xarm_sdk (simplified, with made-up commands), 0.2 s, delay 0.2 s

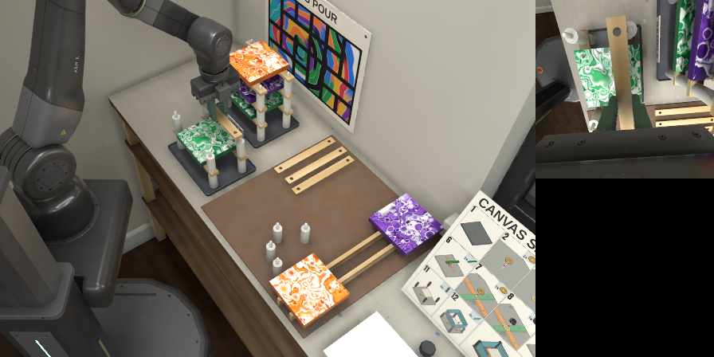R 346 -336 974, 0 0 -100, 58 -82 0, 21. Base. Camera -627 -461 1919, 63 0 -78, 0 -100 0
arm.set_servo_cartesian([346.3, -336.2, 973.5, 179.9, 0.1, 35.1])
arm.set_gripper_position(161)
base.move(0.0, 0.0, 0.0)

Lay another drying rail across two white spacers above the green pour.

arm.set_servo_cartesian([361.5, -346.0, 950.2, 179.9, 0.1, 35.1])
arm.set_gripper_position(0)
base.move(-0.2, 0.1, 0.0)
